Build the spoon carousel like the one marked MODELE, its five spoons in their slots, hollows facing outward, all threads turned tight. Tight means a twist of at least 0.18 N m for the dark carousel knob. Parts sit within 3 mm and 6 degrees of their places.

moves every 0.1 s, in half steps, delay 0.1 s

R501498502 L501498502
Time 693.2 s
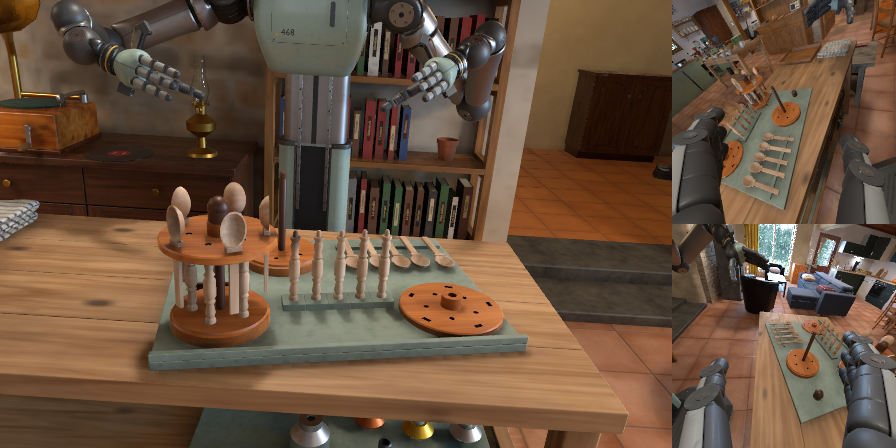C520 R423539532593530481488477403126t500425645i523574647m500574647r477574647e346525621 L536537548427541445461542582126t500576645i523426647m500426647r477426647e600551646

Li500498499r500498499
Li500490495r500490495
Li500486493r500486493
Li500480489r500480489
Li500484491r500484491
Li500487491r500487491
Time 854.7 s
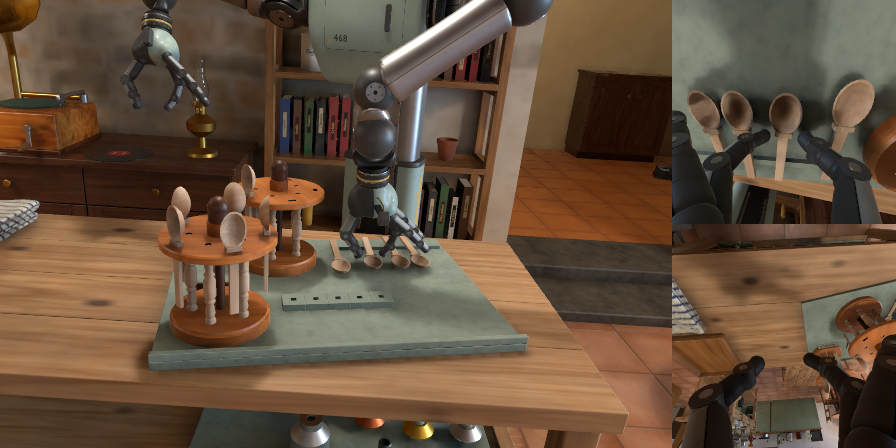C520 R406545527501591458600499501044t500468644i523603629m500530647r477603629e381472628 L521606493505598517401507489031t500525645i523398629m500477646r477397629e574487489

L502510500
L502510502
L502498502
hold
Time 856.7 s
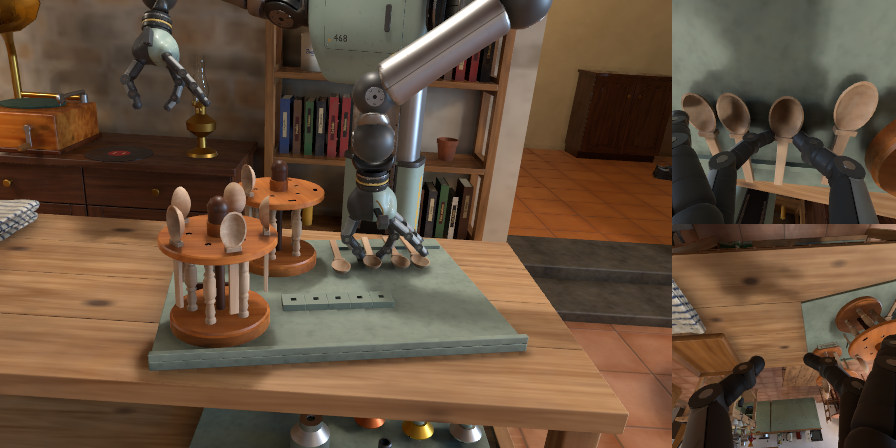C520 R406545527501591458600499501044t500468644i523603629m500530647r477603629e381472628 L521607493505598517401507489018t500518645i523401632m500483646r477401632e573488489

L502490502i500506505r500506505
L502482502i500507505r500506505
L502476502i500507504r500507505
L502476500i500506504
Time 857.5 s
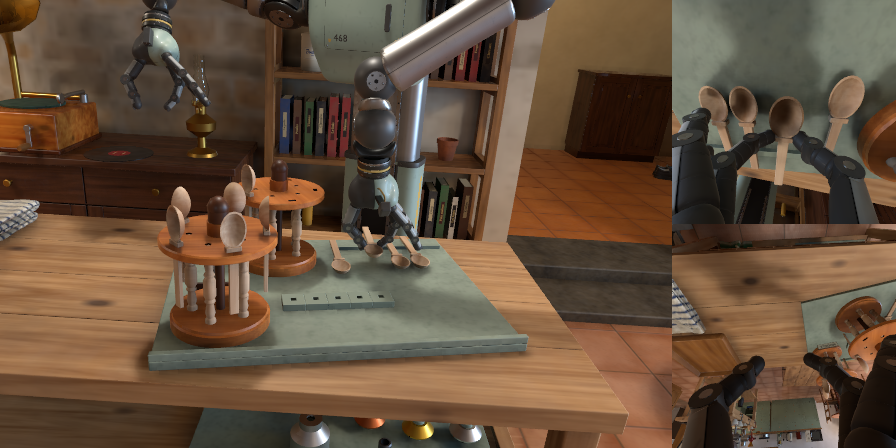C520 R406545527501591458600499501044t500468644i523603629m500530647r477603629e381472628 L521600493505598517401507489018t500518645i523417643m500483646r477412640e575484489

Li500503501r500504502
hold
hold
L499478486496488498500i500502501r500502501
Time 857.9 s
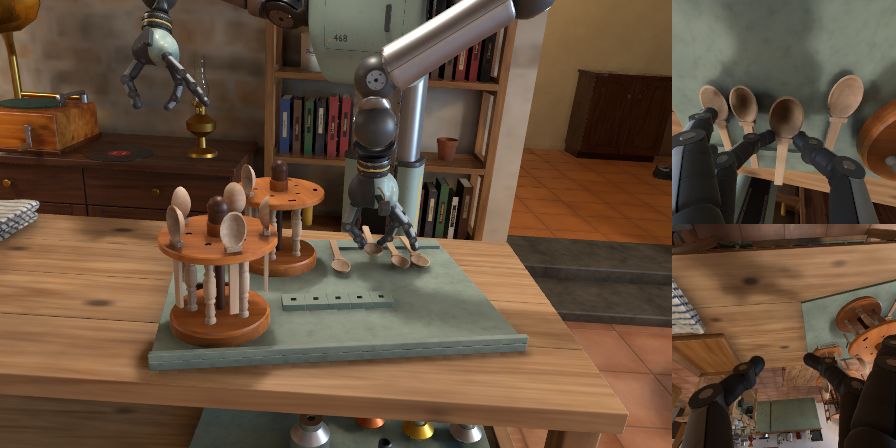C520 R406545527501591458600499501044t500468644i523603629m500530647r477603629e381472628 L521600493505598517401507489018t500518645i523420644m500483646r477416643e575484489

L497454468492474497500r500503501
L493442448485456495500
L489438431481440492500
L486434421479432492500r500503501
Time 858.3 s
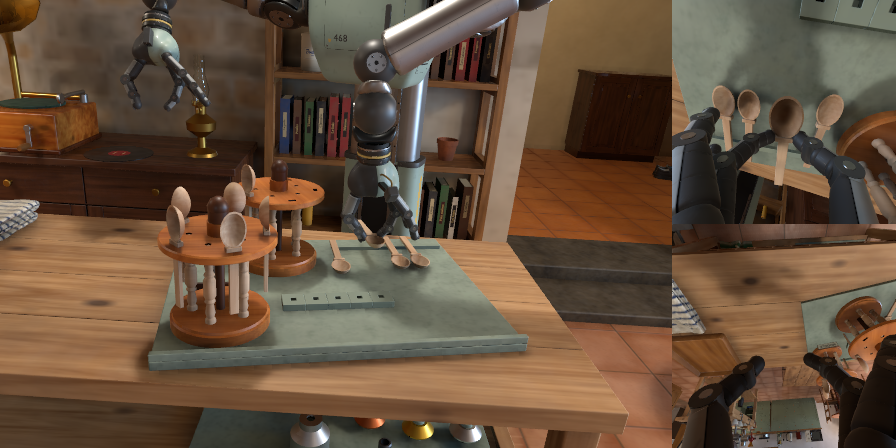C520 R406545527501591458600499501044t500468644i523603629m500530647r477603629e381472628 L519591483505599511407508464018t500518645i523422645m500483646r477419644e576478490

L486436423478432496500
L483440433480438498500
L479448448482446500500e468476505
L474468480488468499500e464486504
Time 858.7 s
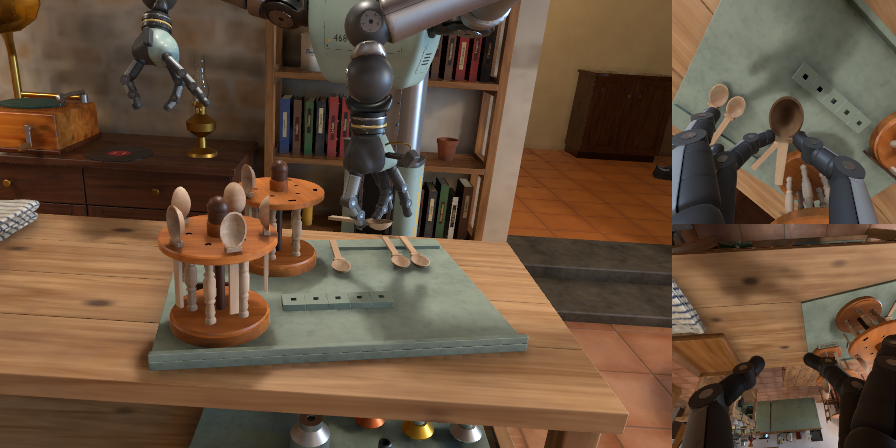C520 R406545527501591458600499501044t500468644i523603629m500530647r477603629e381472628 L515577467506600499436503423018t500518645i523422645m500483646r477422645e572473491

L469488509494488499500e464500502
L479498514
hold
hold
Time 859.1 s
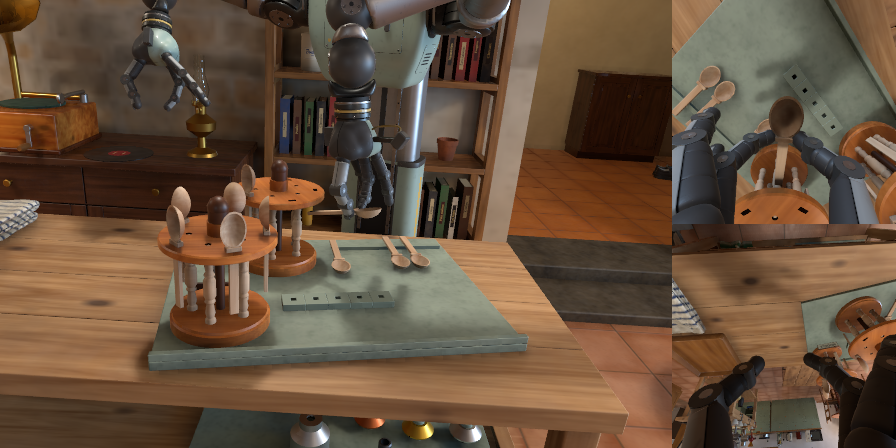C520 R406545527501591458600499501044t500468644i523603629m500530647r477603629e381472628 L509575467507600495444500417018t500518645i523422645m500483646r477422645e568472491

hold
hold
L497478506502500504500
L489456509503500508500
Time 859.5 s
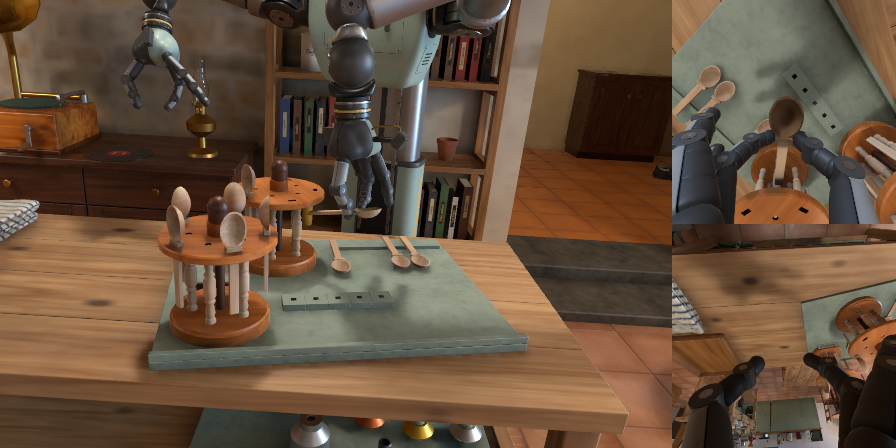C520 R406545527501591458600499501044t500468644i523603629m500530647r477603629e381472628 L510574467507600496444500417018t500518645i523422645m500483646r477422645e569472491

L483446514505500510500
L480448518509498511500e507470507
L474454521509498513500e503466510
L468460523510500515500e503480506
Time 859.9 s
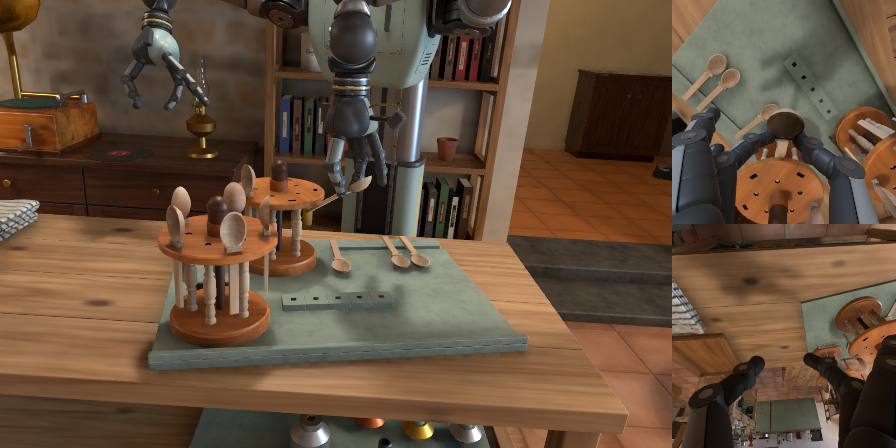C520 R406545527501591458600499501044t500468644i523603629m500530647r477603629e381472628 L505563470499600501445500417018t500518645i523422645m500483646r477422645e571465493

L465470528510500515500e500494502
L461478530509500513500
L465486528509502511500
L472490523507500509500
